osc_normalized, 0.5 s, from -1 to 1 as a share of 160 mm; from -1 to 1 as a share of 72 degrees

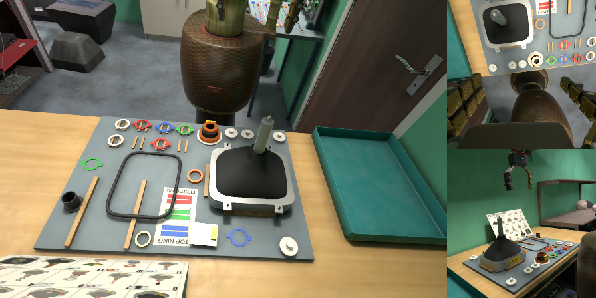R 488 111 1196, -1 0 -100, 4 -100 0, 132. Base. Camera 1040 96 1400, -66 -1 -75, -13 99 10

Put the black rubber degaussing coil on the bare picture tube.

[0.320, -0.234, -0.361, 0.009, 0.001, 0.256, -0.36, 0.000, 0.000, 0.000]
